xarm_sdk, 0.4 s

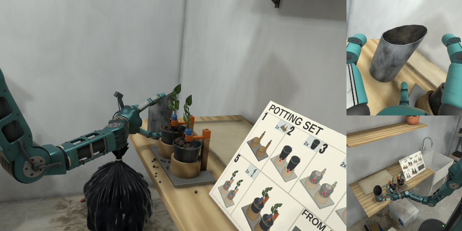R 681 108 992, 100 9 3, 9 -100 1, 148, tips 0 -84 152, 73 42 152, -73 42 152. Base. Camera -69 -717 1367, 68 66 -32, 71 -70 7
arm.set_servo_cartesian([680.7, 108.0, 992.4, 13.2, -88.4, 171.7])
arm.set_gripper_position(850)
arm.move_thumb(0.0, -84.2, 151.9)
arm.move_index(72.9, 42.1, 152.1)
arm.move_middle(-73.1, 42.2, 152.2)
base.move(0.0, 0.0, 0.0)

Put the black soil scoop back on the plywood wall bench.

arm.set_servo_cartesian([625.2, 113.0, 1008.6, 13.1, -87.7, 164.9])
arm.move_thumb(0.0, -84.1, 152.0)
arm.move_index(72.8, 42.1, 152.2)
arm.move_middle(-72.9, 42.2, 152.3)
